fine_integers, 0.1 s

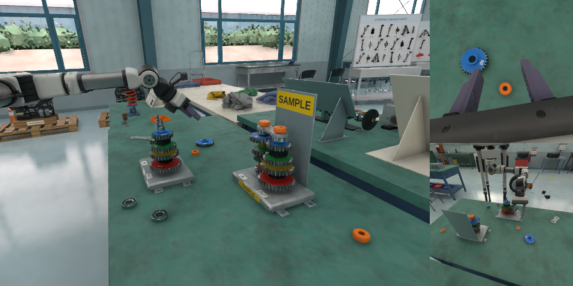R 866 232 171, 71 -6 -71, -6 -100 2, 52. Base. Camera 383 -542 389, 56 75 -35, 79 -61 -3
86631,23200,17139,28621,-801,11880,5161,0,0,0

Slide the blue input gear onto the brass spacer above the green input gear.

90389,26170,13738,28871,-103,12031,5160,-17,-5,1
